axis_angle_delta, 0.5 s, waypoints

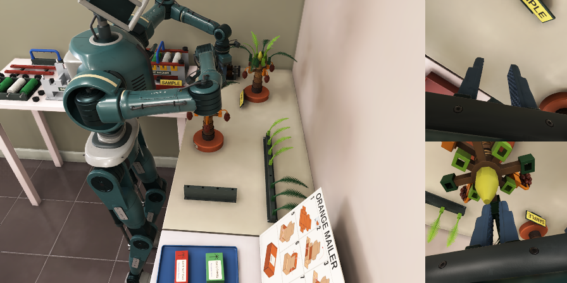R 370 135 1079, 18 19 -97, -71 70 0, 10. L 379 415 1011, 0 1 -100, 45 -89 -1, 35. Base. Camera 429 -978 1823, -5 75 -66, 100 7 0

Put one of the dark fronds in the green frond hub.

right position: 0.0 -0.1 -0.1; rotation: 0.22 0.98 -0.01 0.3; gripper: 2.5
left position: 0.0 0.0 0.0
base: 0.0 0.0 0.0
